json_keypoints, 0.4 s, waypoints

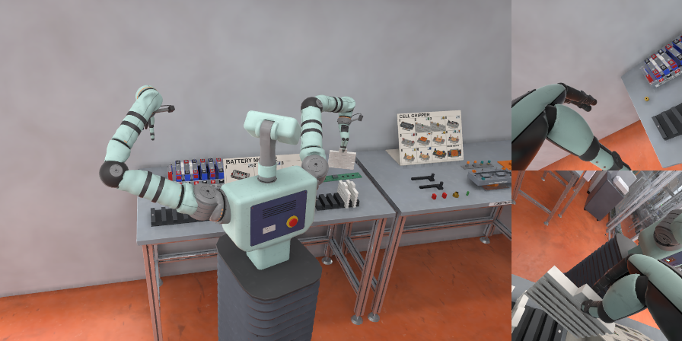R 277 -580 311, 0 0 -100, -78 63 0, 2, tips 13 30 104, 13 52 105, 6 38 53. L 400 299 527, 0 0 -100, -100 0 0, 81, tips 13 10 103, 18 -89 104, 3 -90 105. Base. Camera -1090 695 1287, 74 -43 -52, -49 -87 4
{"right": {"points": [276.8, -580.1, 431.2, 285.9, -587.3, 311.2, 268.5, -573.2, 311.2], "thumb": [12.5, 29.6, 104.3], "index": [13.0, 51.5, 104.9], "middle": [5.7, 37.6, 53.3]}, "left": {"points": [399.0, 298.8, 647.0, 349.3, 299.1, 526.7, 449.9, 298.9, 527.2], "thumb": [12.7, 10.3, 103.3], "index": [17.8, -89.0, 104.3], "middle": [3.4, -89.5, 105.2]}, "base": [0.0, 0.0, 0.000]}

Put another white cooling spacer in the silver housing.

{"right": {"points": [289.0, -581.9, 488.7, 298.0, -583.7, 368.6, 278.4, -579.8, 368.7], "thumb": [13.8, 42.8, 99.4], "index": [15.0, 39.3, 100.8], "middle": [5.6, 37.7, 53.3]}, "left": {"points": [399.5, 299.0, 647.0, 349.1, 299.1, 527.0, 449.7, 299.1, 526.9]}}
